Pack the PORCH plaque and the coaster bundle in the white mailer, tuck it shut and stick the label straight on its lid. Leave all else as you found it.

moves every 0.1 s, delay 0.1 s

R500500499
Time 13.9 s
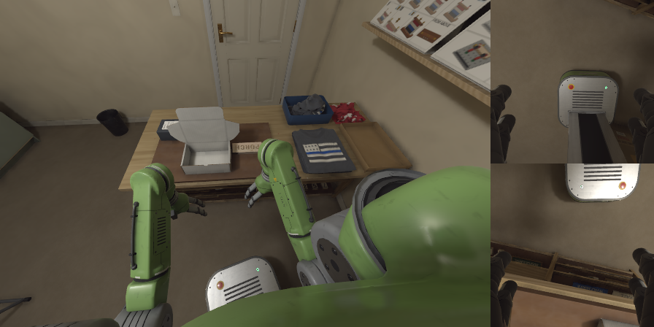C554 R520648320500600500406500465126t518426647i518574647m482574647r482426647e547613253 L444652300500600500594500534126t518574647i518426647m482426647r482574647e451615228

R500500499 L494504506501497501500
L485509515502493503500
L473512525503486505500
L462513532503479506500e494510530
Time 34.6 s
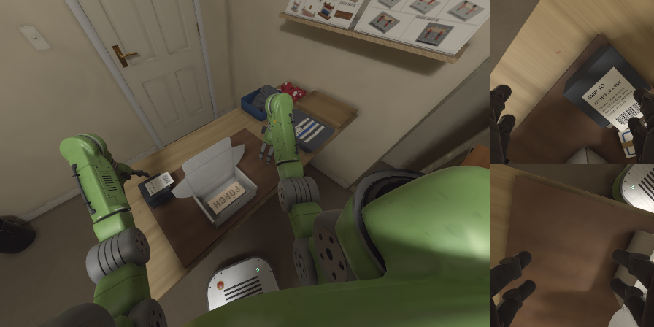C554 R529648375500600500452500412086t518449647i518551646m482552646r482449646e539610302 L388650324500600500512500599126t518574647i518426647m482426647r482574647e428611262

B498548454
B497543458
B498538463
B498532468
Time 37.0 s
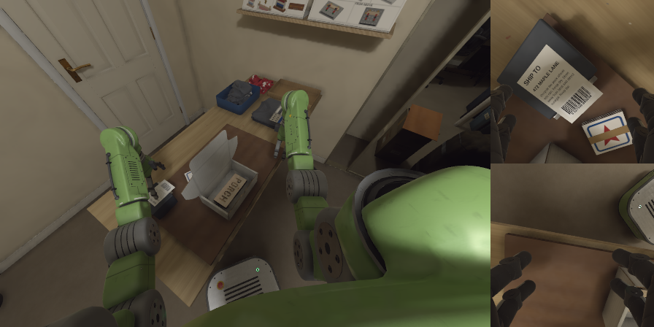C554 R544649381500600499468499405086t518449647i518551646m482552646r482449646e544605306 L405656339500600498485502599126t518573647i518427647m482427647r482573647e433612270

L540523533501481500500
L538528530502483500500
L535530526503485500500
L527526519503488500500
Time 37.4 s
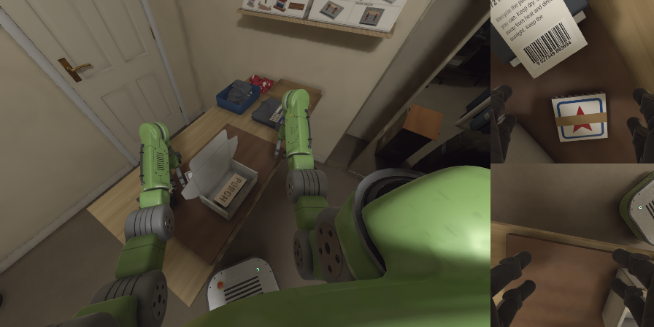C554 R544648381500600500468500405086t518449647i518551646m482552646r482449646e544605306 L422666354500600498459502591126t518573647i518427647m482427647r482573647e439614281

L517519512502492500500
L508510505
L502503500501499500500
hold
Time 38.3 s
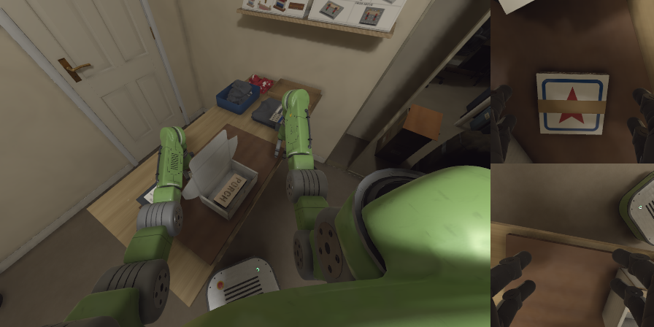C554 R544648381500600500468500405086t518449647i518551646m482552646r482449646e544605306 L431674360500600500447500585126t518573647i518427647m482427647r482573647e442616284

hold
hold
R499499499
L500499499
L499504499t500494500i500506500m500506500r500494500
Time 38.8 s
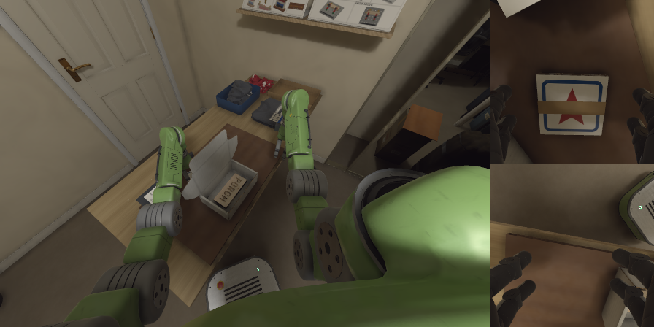C554 R544648381500600500468500405086t518449647i518551646m482552646r482449646e544605306 L430674360500600500447500585126t518573647i518427647m482427647r482573647e442617284

L498513498t500489500i500511500m500511500r500489500
L498519498t500489500i500512500m500512500r500488500
L499520498t500491500i500511500m500511500r500489500
L499517499t500494500i500511500m500511500r500489500
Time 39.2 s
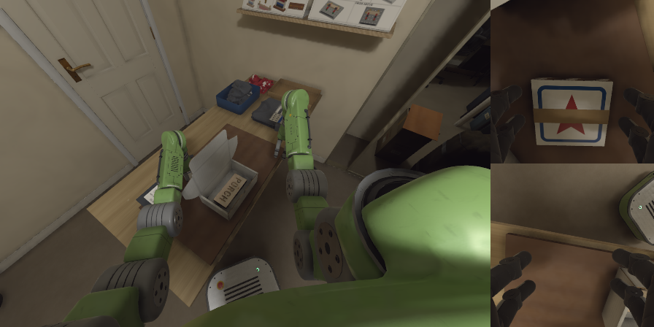C554 R544648381500600500468500405086t518449647i518551646m482552646r482449646e544605306 L430679360500600499447500585110t518563647i518437647m482437647r482563647e442618284

L500512499t500495500i500504500m500504500r500496500
L500506499t500495500i500499500m500499500r500501500
Lt500495501i500510501m500510501r500490501
L499501499t500483501i500535498m500535498r500466498
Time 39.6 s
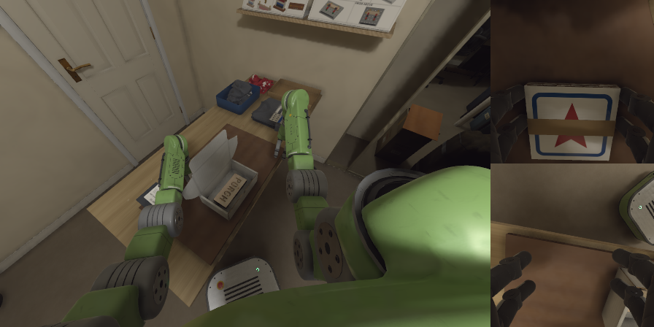C554 R544648381500600500468500405086t518449647i518551646m482552646r482449646e544605306 L430685360500600500447500585098t518556647i518442647m482442647r482557647e442619284

Lt500468498i500556489m500556489r500446489
Lt500462496i500561485m500561485r500440485
Li500559485
L499500499i500558486m500558486
L499493499t500466497i500554488m500555488r500444488
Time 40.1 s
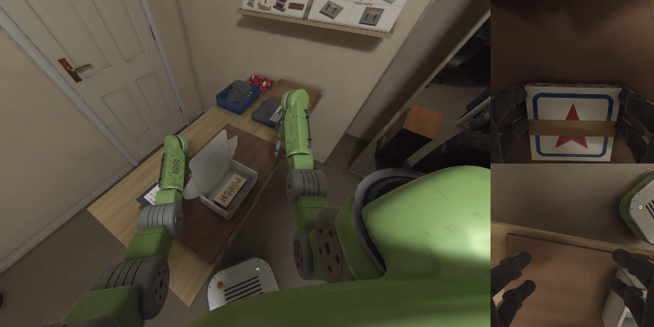C554 R544648381500600500468500405086t518449647i518551646m482552646r482449646e544605306 L430685360499600500447500585093t518555647i518446647m482446647r482555647e442619284

L499481498t500469498i500551490m500551490r500447490
L496467494501497499500t500471499i500547492m500547492r500451492e498500494
L491457486502493499500t500474499i500544493m500544493r500454493e496503488
L486455475503489501500t500475499i500542494m500542494r500456494
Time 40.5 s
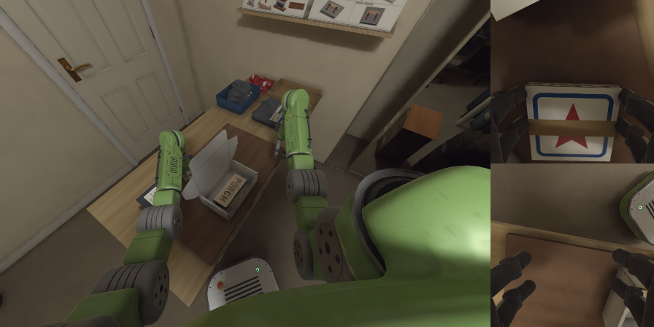C554 R544648381500600500468500405086t518449647i518551646m482552646r482449646e544605306 L428676358500600501445499583093t518555647i518446647m482446647r482555647e442619282

L482457465504486503500t500476500i500540495m500541495r500457495
L480465455504483504500t500477500m500540495r500458495
L480474449503482505500i500539496m500539496r500459495
L483485444501482505500
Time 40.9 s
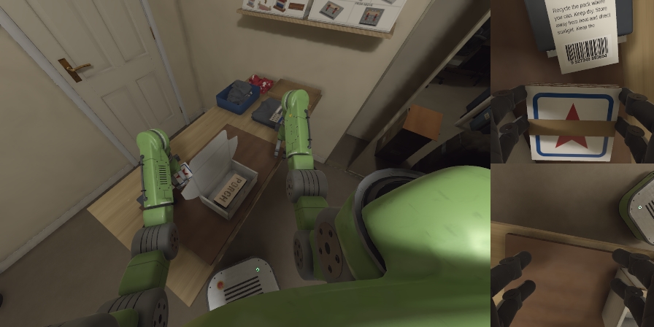C554 R544649381500600500468500405086t518449647i518551646m482552646r482449646e544605306 L421660343494600507428491569094t518556647i518446647m482446647r482555647e441623270

L487495441500482504500
L494503439498481503500t500476500i500540495m500540495r500457495
L502507439497480501500
L514510444497478496500
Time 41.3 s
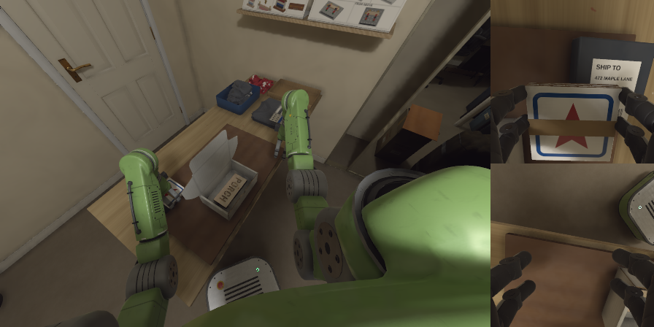C554 R544649381500600500468500405086t518449647i518551646m482552646r482449646e544605306 L417658318487599505413486547094t518556647i518446647m482446647r482555647e444628250

L527512449496475491500
L539511460496472487500
L549507472496470485500t500475500i500541495m500541495
L556501485496469486500
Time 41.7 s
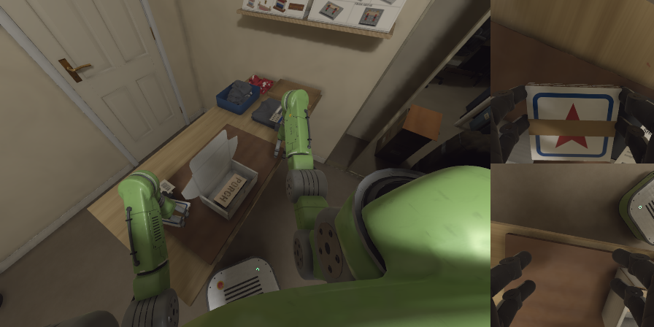C554 R544649381500600500468500405086t518449647i518551646m482552646r482449646e544605307 L431662299500600499401500511094t518556647i518446647m482446647r482555647e449628232

L558495497496469488500
L558491508496469491500t500475499i500542494m500542494r500456494
L557488517497470494500
L553488525498472497500
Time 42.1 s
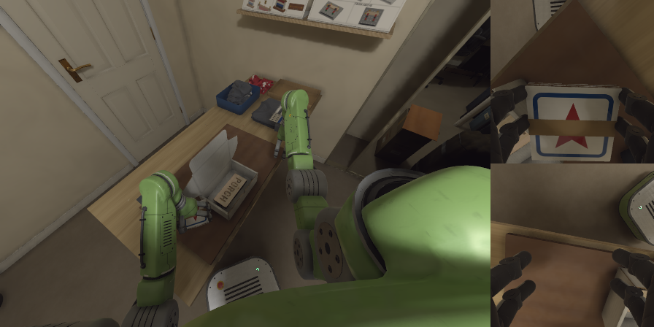C554 R543649381500600500468500405086t518449647i518551646m482552646r482449646e544605307 L455660300515599498407514466094t518556647i518446647m482446647r482555647e451625228

L549491533499473501500
L544495541499475504500
L539499547500478506500
L535502549500480507500
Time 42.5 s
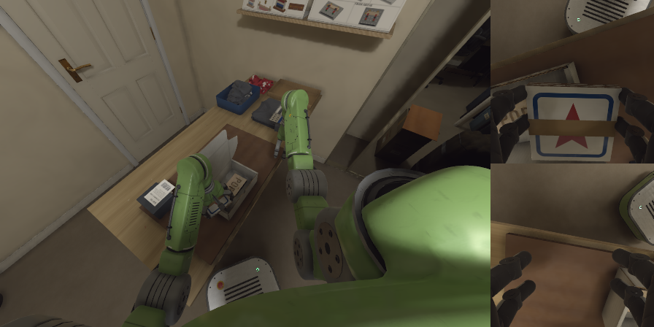C554 R543649381500600500468500405086t518449647i518551646m482552646r482449646e544606307 L475658316511599501426509433094t518556647i518446647m482446647r482555647e454626243

L531505550500482507500
L525506542500485506500
L517505529500490504500
L509502516500494502500
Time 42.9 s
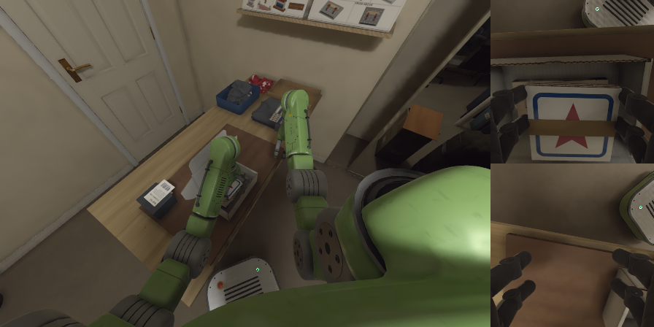C554 R543649381500600500468500405086t518449647i518551646m482552646r482449646e543606306 L486661335501600500444500417094t518556647i518446647m482446647r482555647e463625264

L503500505
Le498480497
hold
hold
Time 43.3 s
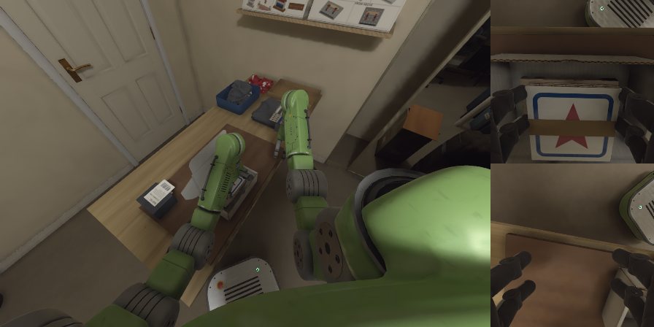C554 R543649381500600500468500405086t518449647i518551646m482552646r482449646e543606306 L488661338500600500446500416094t518556647i518446647m482446647r482555647e465624269

L499516500
L499533500e498514496
L499538499
L499534499
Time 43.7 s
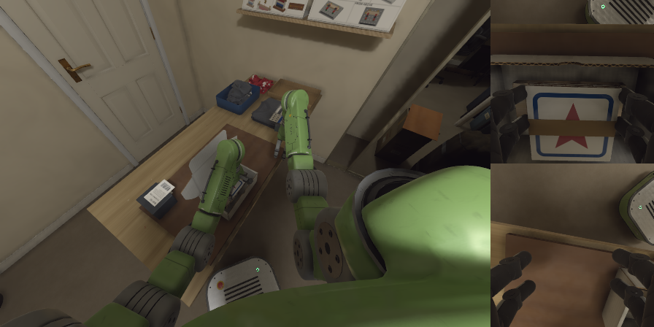C554 R543649381500600500468500405086t518449647i518551646m482552646r482449646e543605306 L487668339499600500446499416094t518556647i518446647m482446647r482555647e465628268

L499525499501499499500
L499515499
L500507498
hold
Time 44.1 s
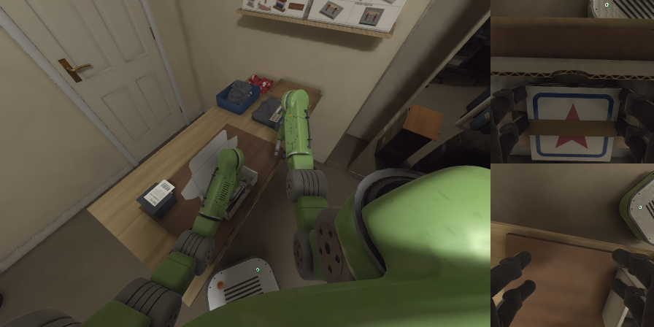C554 R543649381500600500468500405086t518449647i518551646m482552646r482449646e544605306 L487680339500600500447500415094t518556647i518446647m482446647r482555647e464632267

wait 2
L499501498500500500500t500487501i500522500m500522500r500477500
Lt500499500i500500501m500500501r500500501
Lt500501500i500499500m500499500r500501500
Lt500501500i500499500m500499500r500501500
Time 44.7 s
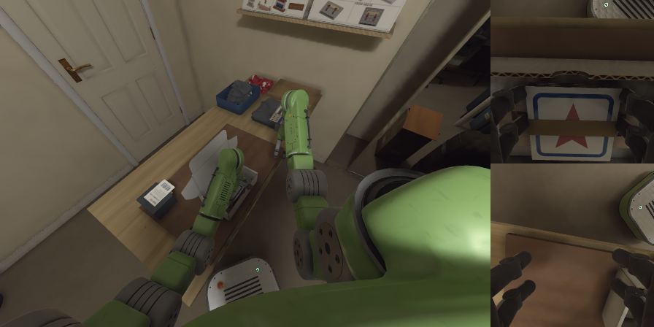C554 R543649381500600500468500405086t518449647i518551646m482552646r482449646e543605306 L488680339500600500447500415095t518557647i518445647m482445647r482556647e464632267

Lt500502500i500499500m500499500r500501500
Lt500502500i500498500m500498500r500502500
Lt500505500i500494500m500494500r500506500
Lt500504500i500495500m500494500r500507500
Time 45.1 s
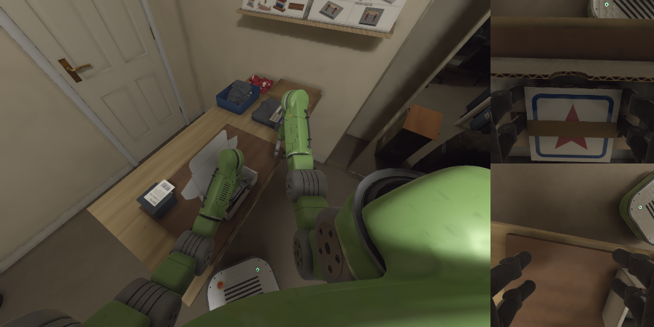C554 R543649381500600500468500405086t518449647i518551646m482552646r482449646e543605306 L487680339500600500447500415100t518559647i518443647m482443647r482558647e464632266

Lm500494500
Lt500500499r500500499
Lr500498500
L500498499m500501500
L500486499m500502500r500499500
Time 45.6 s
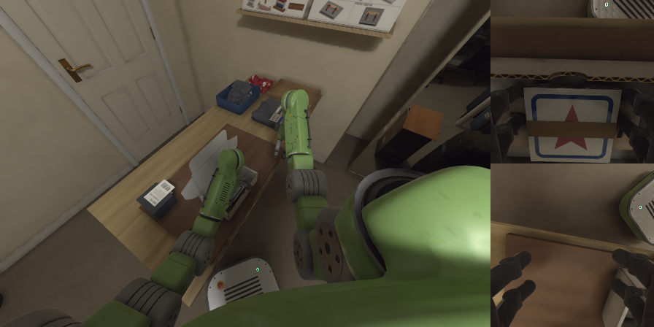C554 R543649381500600500468500405086t518449647i518551646m482552646r482449646e543605306 L487680339500600500447500415108t518562646i518438647m482436647r482563647e464632266

L501467498
L501456498
L502454498
L501464498
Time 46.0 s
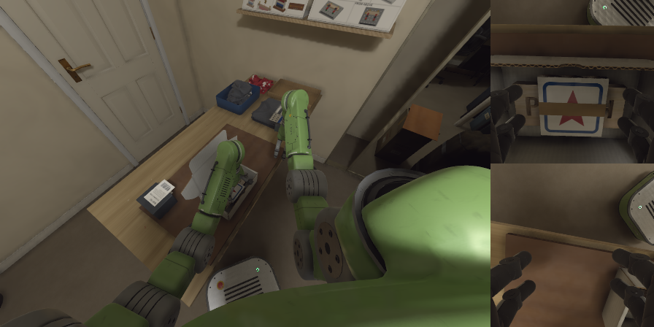C554 R543649381500600500468500405086t518449647i518551646m482552646r482449646e543605306 L488669339500600500447501415108t518562646i518438647m482438647r482562647e465628268

L500482498
hold
hold
hold
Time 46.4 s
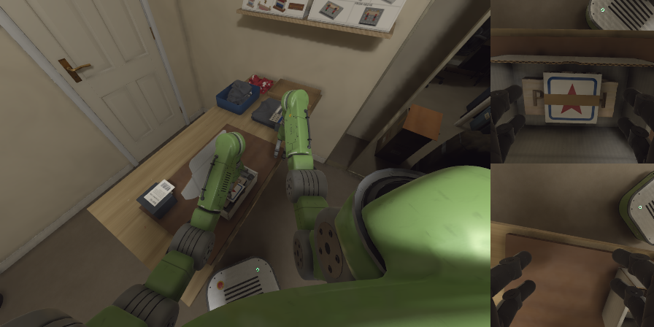C554 R543649381500600500468500405086t518449647i518551646m482552646r482449646e543605306 L488660338500600500447500415108t518562646i518438647m482438647r482562647e465624269

L488498490503506501500t500495501i500504500m500505500r500494500
L476498479506513501500t500489500i500510499m500510499r500489500
L465497469506518501500t500489500i500511500m500511500r500488500
L459496462504520501500t500492500i500511500m500511500r500488500
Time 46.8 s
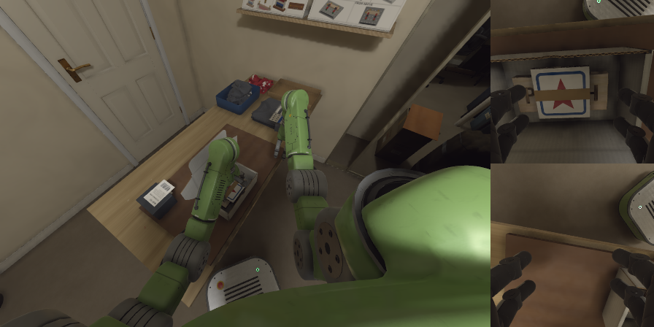C554 R543649381500600500468500405086t518449647i518551646m482552646r482449646e543605306 L482660333500600506437504423094t518555647i518444647m482444647r482554647e462626263

L456498459501519501500t500495500i500512500m500512500r500488500
L456501458498518501500t500496500i500512500m500512500r500488500
L456503459496518502500t500495500i500512500m500512500r500488500
L455504461495518502500t500493500i500512500m500512500r500488500
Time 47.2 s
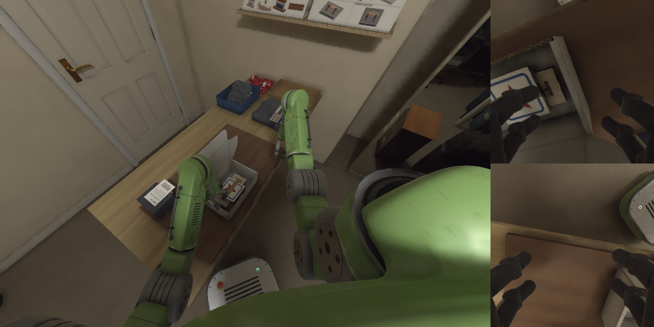C554 R544649381500600500468500405086t518449647i518551646m482552646r482449646e544605307 L466659318501600508420505441076t518548647i518456647m482456647r482542647e454628244

L452505465495518502500t500492500i500512500m500512500r500488500
L449506468494518502500t500491500i500511500m500511500r500495500
L447505474495518501500t500488500i500505500m500505500r500495500
L449503478497516500500t500488500i500504500m500504500r500497500
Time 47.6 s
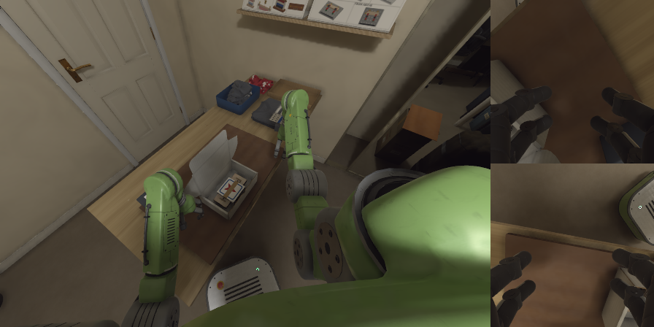C554 R544649381500600500468500405086t518449647i518551646m482552646r482449646e544605307 L443661301500600500406500467050t518538647i518471647m482471647r482529647e451625230

L460500483499512501500t500497500i500506499m500506499r500493499
L472498487501508501500t500487497i500523493m500523493r500477493
L486498493501504501500t500498500i500502500m500502500r500498500
Lt500487497i500511496m500511496r500489496
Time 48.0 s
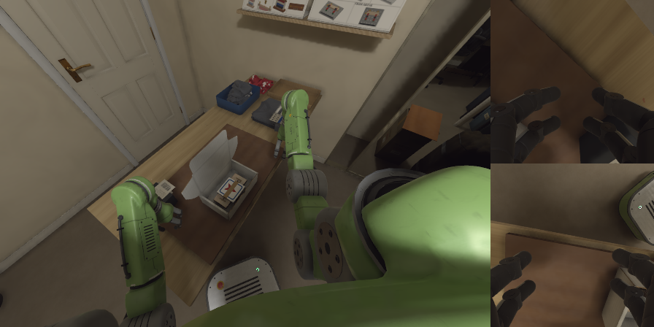C554 R544649381500600500468500405086t518449647i518551646m482552646r482449646e544605307 L429661295501600500402501482033t518528646i518480645m482480645r482521645e451622225

Lt500502501i500488503m500488503r500512503
Lt500503501r500509502e502488496
hold
hold
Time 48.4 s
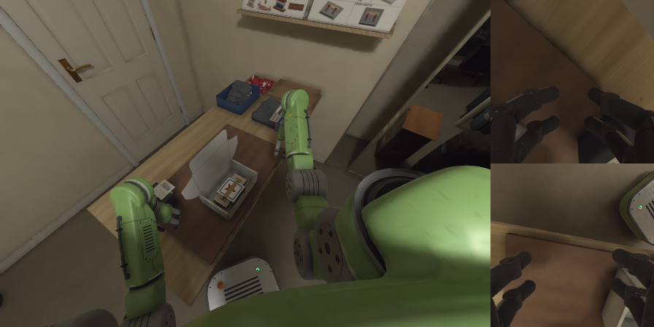C554 R543649381500600500468500405086t518449647i518551646m482552646r482449646e544605307 L428661295500600500401500483032t518525646i518477646m482477646r482523646e451622225

B500498502
B499492507
B498484514
L502499499 B496476522
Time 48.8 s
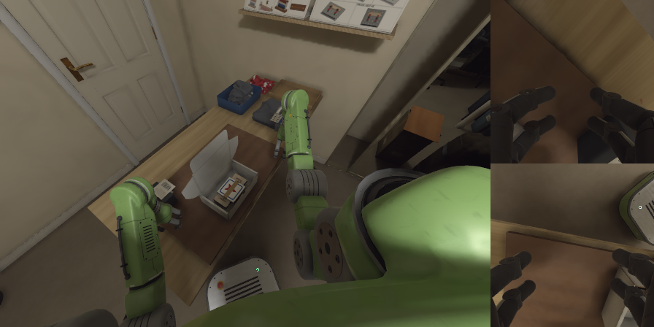C554 R544648381501600500468500405086t518449647i518551646m482552646r482449646e545605306 L429661295500600500401500483036t518526647i518474646m482474646r482526646e452622226

B496468529
B495460535
B494454540
B494449546
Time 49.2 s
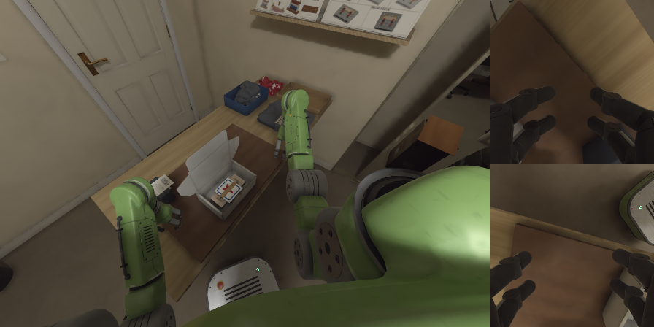C554 R544649381500600500468500405086t518449647i518551646m482552646r482449646e543606306 L428661295500600500401500483036t518526647i518474646m482474646r482526646e449622226

B494444550
B494440553
B494438555
B494436557
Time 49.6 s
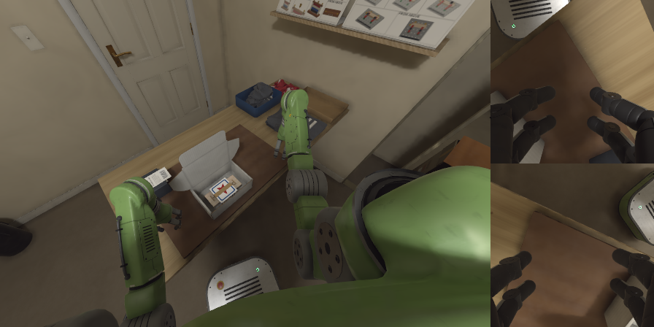C554 R544649382500600500468500405086t518449647i518551646m482552646r482449646e544606307 L428661295500600500401500483036t518526647i518474646m482474646r482526646e452622226

B493436557
B493437557
B494440554
B494442552
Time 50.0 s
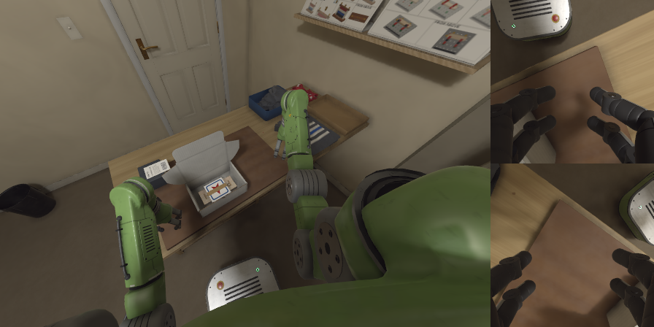C554 R543649382500600500468500405086t518449647i518551646m482552646r482449646e541605306 L428661295500600500401500483036t518526647i518474646m482474646r482526646e447622226

B494447548
B495452543
B495458538
B495465532
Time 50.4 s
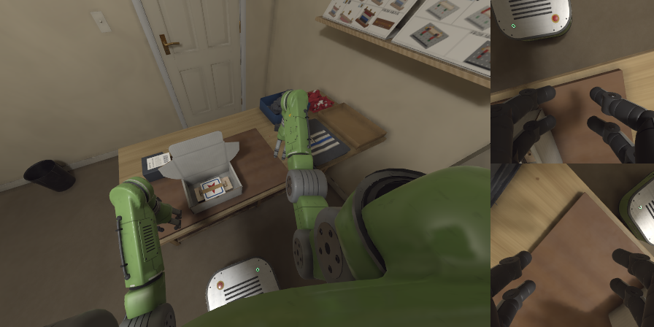C554 R543649381500600500468500405086t518449647i518551646m482552646r482449646e542605306 L427661295500600500401500483036t518526647i518474646m482474646r482526646e448622225

B496472525
B498480517
B499489510
hold
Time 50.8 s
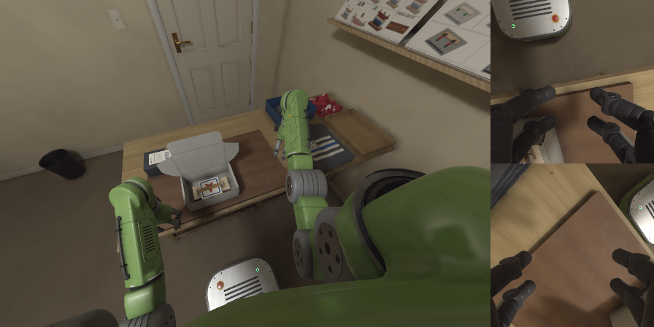C554 R543649381500600500468500405086t518449647i518551646m482552646r482449646e542605306 L427661295500600500401500483036t518526647i518474646m482474646r482526646e449622225

hold
hold
hold
hold
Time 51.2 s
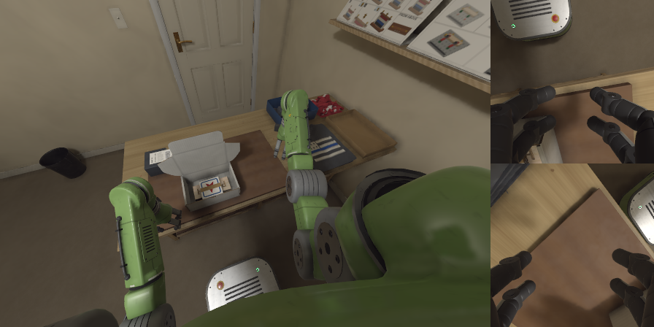C554 R544649381500600500468500405086t518449647i518551646m482552646r482449646e544605307 L428661295500600500401500483036t518526647i518474646m482474646r482526646e452622225

hold
hold
hold
hold
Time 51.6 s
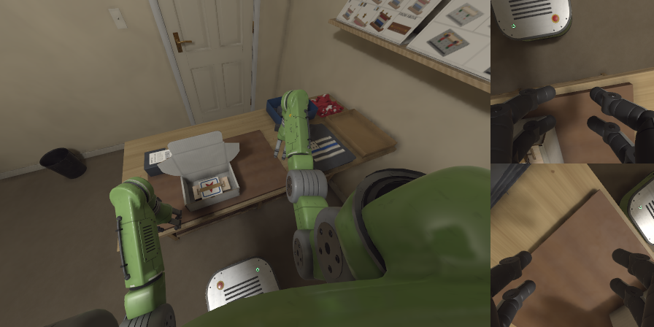C554 R543649381500600500468500405086t518449647i518551646m482552646r482449646e543605307 L428661295500600500401500483036t518526647i518474646m482474646r482526646e451622225

hold
R500495499e500496501 L500496499e500496501
R500488499e500488501 L500488499e500488501
R500480499e500481501 L500480499e500481501
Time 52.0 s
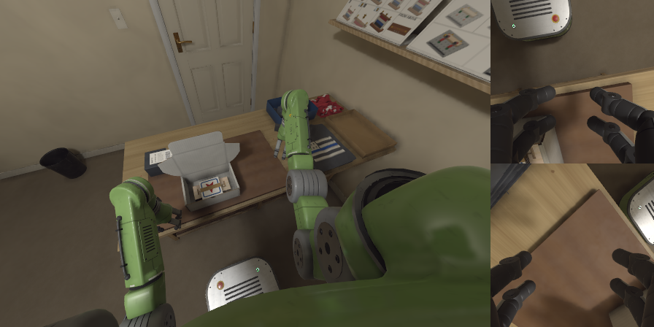C554 R544649381500600500468500405086t518449647i518551646m482552646r482449646e544605307 L428661295500600500401500483036t518526647i518474646m482474646r482526646e451622225

R500476498e500478501 L500476499e500478501
R500477498e500478501 L500477498e500478501
R500482499e500482500 L500483499e500482500
R500490499 L500491499
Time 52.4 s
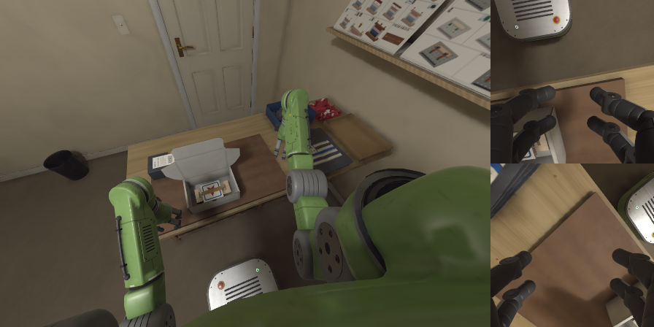C554 R544648381500600500468500405086t518449647i518551646m482552646r482449646e544606307 L428661295500600500401500483036t518526647i518474646m482474646r482526646e451623225

R500497499
hold
hold
hold
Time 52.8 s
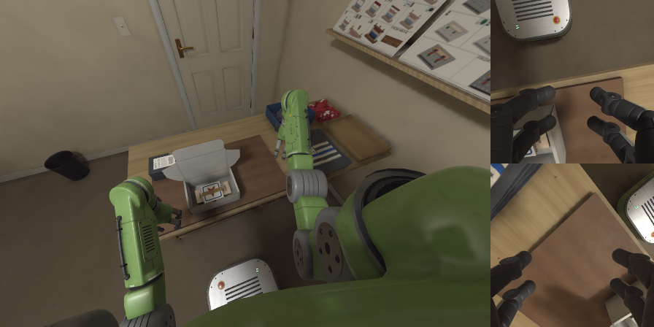C554 R544648381500600500468500405086t518449647i518551646m482552646r482449646e544605307 L428661295500600500401500483036t518526647i518474646m482474646r482526646e451621225

R484496499500494501500t500501500i500498500m500498500r500502500 L496496513500508501500
R467494499500488503500t500507500i500492500m500492500r500508500 L492491530501516502500
R452492500500483504500t500512500i500488500m500488500r500513500 L487485544502523503500
R442491500500479505500i500488500m500488500r500513500 L484479551503529502500
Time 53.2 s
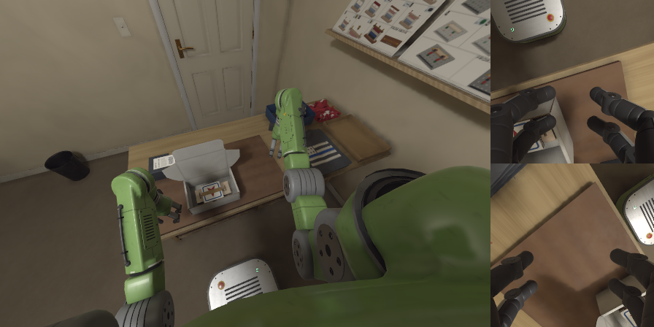C554 R534647381498600499479499402078t518453647i518547646m482547646r482453646e541605307 L426658304498600500400498499036t518526647i518474646m482474646r482526646e449620231

R438489499500477505500t500507500i500488500m500488500r500512500 L482474552504532501500
R438489497500477505500i500488500m500488500r500512500 L480471551505533500500
R440488496500478505500t500508500i500488500m500488500r500511500 L479470549506535498500
R444489495500479505500t500512500i500495500m500495500r500505500 L479470548506538497500
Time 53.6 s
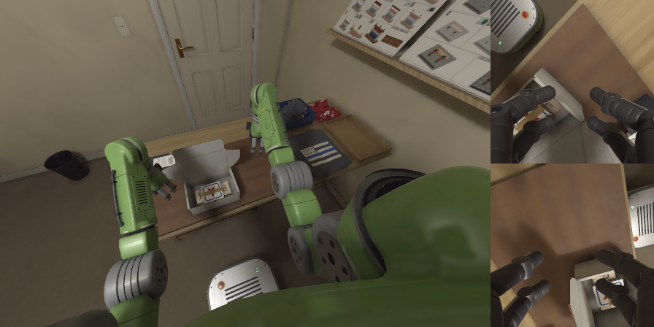C554 R508643380492600497513498401054t518462647i518532647m482533647r482468646e533601309 L418648326499600506411497545036t518526647i518474646m482474646r482526646e443612250

R456491496501483505500i500495500m500495500r500504500 L481476547504541496500
R470494497501488503500t500508498i500486497m500486497r500514497 L485483544503541495500
R486496498t500502500i500498500m500498500r500502500 L493492533502534496500
R497498498500499501500t500509498i500489497m500489497r500511497 L499499519501524498500
